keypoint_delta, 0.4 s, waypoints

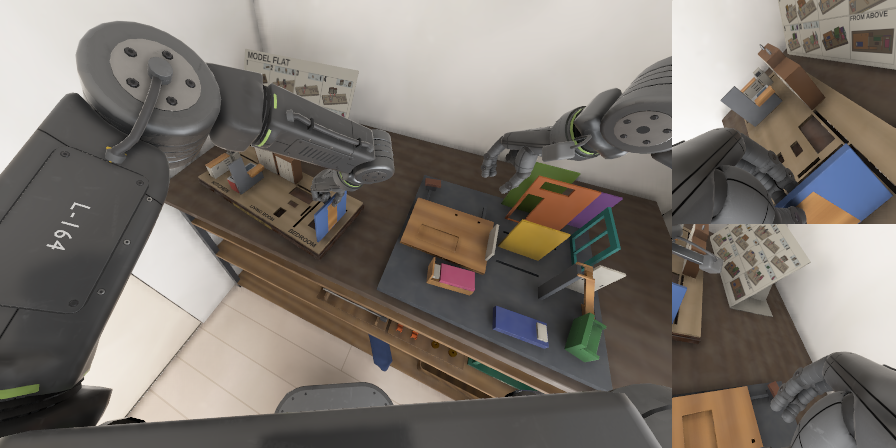R 286 297 331, 0 100 0, -23 0 97, 29, tips 13 19 105, 20 60 105, 6 60 105, -8 34 56, -18 33 50. L -12 434 405, -1 100 0, 82 0 -58, 6, tips 13 -31 105, 20 -50 106, 5 -48 106, -8 -34 56, -18 -33 50. Base. Camera 565, 0 79 61, 100 0 0

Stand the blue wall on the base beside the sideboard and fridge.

R500500500500500505501500496t500501500i500499500m500500500r500500500l500500500 L500500500495499504505499497t501485495i499509497m499508497r500500499l501500499 B500500501
